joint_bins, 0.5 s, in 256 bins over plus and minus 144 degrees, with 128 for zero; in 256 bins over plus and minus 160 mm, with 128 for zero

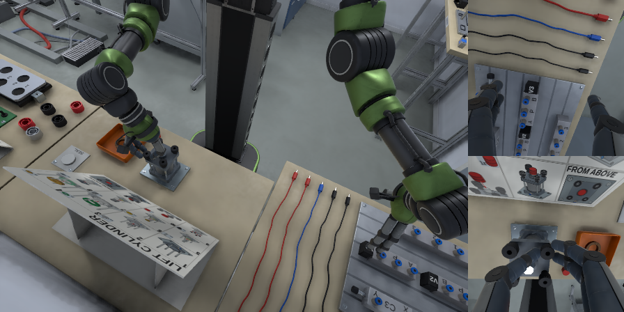R joints -15 8 85 36 -86 101, 496 -50 123, 0 -7 -100, 7 -100 7, 16, tips 0 -16 146, 12 17 146, -12 16 147. L joints 41 32 51 -27 -114 -45, 442 594 141, 0 0 -100, -100 0 0, 126, tips 0 75 145, 12 -74 147, -12 -74 147. Torso joints 845. Base. Camera 807 267 726, -56 -12 -82, -35 93 10

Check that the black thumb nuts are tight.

127 126 131 125 137 142 0 128 140 122 128 119 124 128 119 124 128 128 128 128 128 128 255 128 128 128 128 128 128 128 128 128 128 128 128 128
